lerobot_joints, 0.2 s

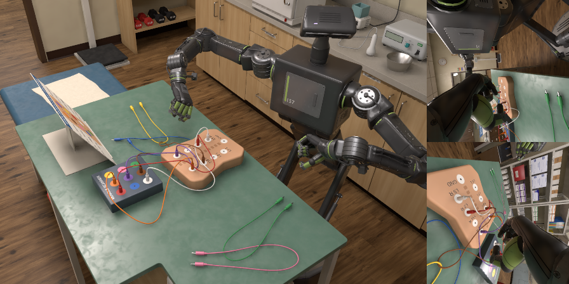R joints 72 93 -65 117 114 -50 -76, 434 -346 1063, 57 -8 -82, 14 99 1, 9, tips 17 30 107, 18 65 108, 6 43 74, -10 40 67, -21 39 60. L joints 54 64 -38 119 129 -75 -109, 365 146 1088, 44 -59 -68, 80 60 -1, 12, tips 18 -28 106, 18 -66 107, 7 -44 74, -10 -41 66, -21 -39 60. Torso joints 432. Base. Camera 1345 589 1989, -60 -50 -62, -64 77 1
{"right_j1.pos": 72.2, "right_j2.pos": 92.9, "right_j3.pos": -64.9, "right_j4.pos": 116.6, "right_j5.pos": 114.3, "right_j6.pos": -50.0, "right_j7.pos": -76.2, "right_grip.pos": 10, "right_thumb_x.pos": 17.4, "right_thumb_y.pos": 29.5, "right_thumb_z.pos": 106.6, "right_index_x.pos": 17.7, "right_index_y.pos": 64.7, "right_index_z.pos": 108.3, "right_middle_x.pos": 5.9, "right_middle_y.pos": 43.3, "right_middle_z.pos": 74.4, "right_ring_x.pos": -9.7, "right_ring_y.pos": 40.1, "right_ring_z.pos": 66.6, "right_little_x.pos": -21.5, "right_little_y.pos": 39.4, "right_little_z.pos": 59.7, "left_j1.pos": 53.9, "left_j2.pos": 64.3, "left_j3.pos": -37.8, "left_j4.pos": 119.2, "left_j5.pos": 129.0, "left_j6.pos": -74.5, "left_j7.pos": -109.0, "left_grip.pos": 12, "left_thumb_x.pos": 17.6, "left_thumb_y.pos": -27.9, "left_thumb_z.pos": 106.5, "left_index_x.pos": 17.7, "left_index_y.pos": -65.7, "left_index_z.pos": 107.4, "left_middle_x.pos": 6.6, "left_middle_y.pos": -43.7, "left_middle_z.pos": 74.0, "left_ring_x.pos": -9.6, "left_ring_y.pos": -40.5, "left_ring_z.pos": 66.0, "left_little_x.pos": -20.9, "left_little_y.pos": -38.8, "left_little_z.pos": 59.9, "t1.pos": 432.3, "forward.pos": 0.0, "left.pos": 0.0, "turn_left.pos": 0.0}

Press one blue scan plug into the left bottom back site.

{"right_j1.pos": 71.9, "right_j2.pos": 91.8, "right_j3.pos": -63.0, "right_j4.pos": 116.7, "right_j5.pos": 102.9, "right_j6.pos": -51.2, "right_j7.pos": -56.5, "right_grip.pos": 10, "right_thumb_x.pos": 17.4, "right_thumb_y.pos": 29.3, "right_thumb_z.pos": 106.7, "right_index_x.pos": 17.7, "right_index_y.pos": 64.6, "right_index_z.pos": 108.3, "right_middle_x.pos": 5.8, "right_middle_y.pos": 43.5, "right_middle_z.pos": 74.6, "right_ring_x.pos": -9.7, "right_ring_y.pos": 40.1, "right_ring_z.pos": 65.6, "right_little_x.pos": -21.5, "right_little_y.pos": 39.4, "right_little_z.pos": 59.9, "left_j1.pos": 53.9, "left_j2.pos": 64.2, "left_j3.pos": -37.8, "left_j4.pos": 119.1, "left_j5.pos": 129.0, "left_j6.pos": -74.6, "left_j7.pos": -109.0, "left_grip.pos": 13, "left_thumb_x.pos": 17.7, "left_thumb_y.pos": -28.2, "left_thumb_z.pos": 106.3, "left_index_x.pos": 17.7, "left_index_y.pos": -65.8, "left_index_z.pos": 107.3, "left_middle_x.pos": 6.6, "left_middle_y.pos": -43.7, "left_middle_z.pos": 74.1, "left_ring_x.pos": -9.7, "left_ring_y.pos": -40.6, "left_ring_z.pos": 65.4, "left_little_x.pos": -20.7, "left_little_y.pos": -38.7, "left_little_z.pos": 60.0, "t1.pos": 432.3, "forward.pos": 0.0, "left.pos": 0.0, "turn_left.pos": 0.0}
